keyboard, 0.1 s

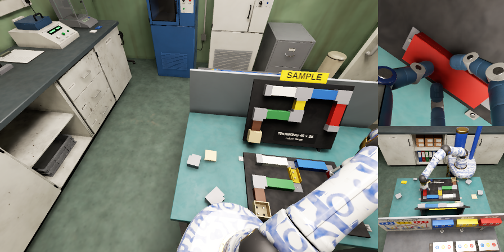R 637 691 273, -1 97 -24, 7 24 97, 29, tips 0 -19 144, 24 7 145, -23 7 145. Base. Camera 1598, 0 76 66, 100 0 0

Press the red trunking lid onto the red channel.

> r2 w1 x14
